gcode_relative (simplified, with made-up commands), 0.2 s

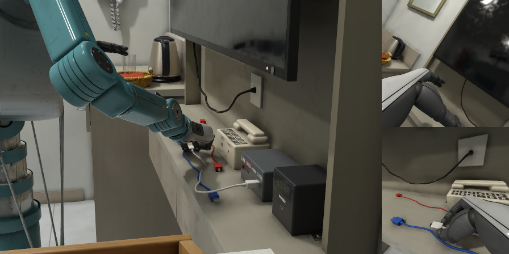R 431 -251 14, 22 67 -71, 95 -31 0, 6, tips 15 31 125, 15 60 126, 6 44 74. L 379 137 227, 47 -86 -18, -88 -45 -11, 96, tips 15 12 123, 21 -106 124, 4 -106 125. Base. Camera -257 -1345 405, 51 82 -25, 85 -53 0

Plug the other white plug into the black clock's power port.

T1 G91 G1 X-0.1 Y1.4 Z0.1 A0.0 B0.0 C0.0 S0.0
T1 M100 (thumb) 1.7 7.2 -2.6
T1 M100 (index) 1.7 -5.9 -3.3
T1 M100 (middle) 0.0 0.0 -3.1
